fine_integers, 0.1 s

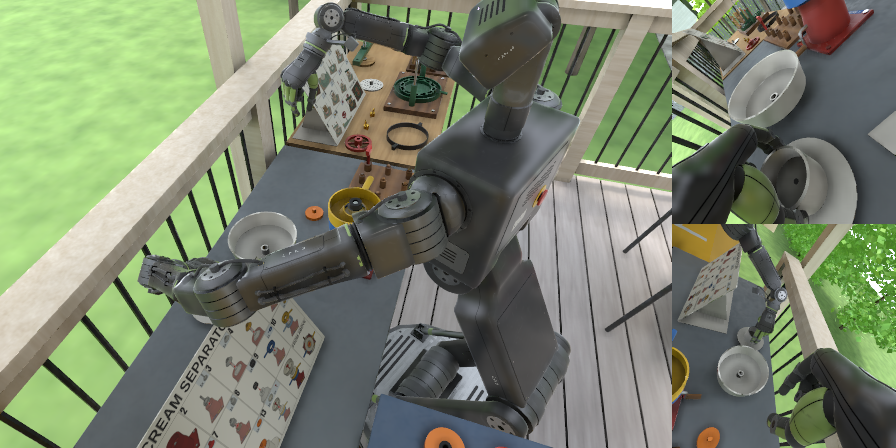R 536 -16 396, -1 3 -100, 10 99 3, 13, tips 15 27 124, 15 66 125, 6 44 74, -10 40 66, -21 39 59. L 494 389 57, 0 0 -100, -27 96 0, 69, tips 15 -5 124, 24 -90 125, 6 -89 125, -9 -40 58, -21 -40 53. Base. Camera -175 636 964, 47 -51 -72, -74 -67 -1
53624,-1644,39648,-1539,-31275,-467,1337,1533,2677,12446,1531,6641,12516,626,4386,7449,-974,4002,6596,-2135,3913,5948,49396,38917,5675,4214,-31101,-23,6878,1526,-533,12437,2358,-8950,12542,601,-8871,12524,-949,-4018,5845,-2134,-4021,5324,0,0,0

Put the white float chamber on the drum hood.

53605,-1653,39664,-1539,-31279,-465,1363,1538,2670,12448,1501,6710,12511,617,4375,7469,-977,4004,6628,-2099,3872,5958,49400,38751,10104,4228,-31114,-19,5435,1532,-2292,12345,2281,-8169,12555,607,-7825,12419,-953,-4101,5672,-2122,-4093,5216,20,3,-4
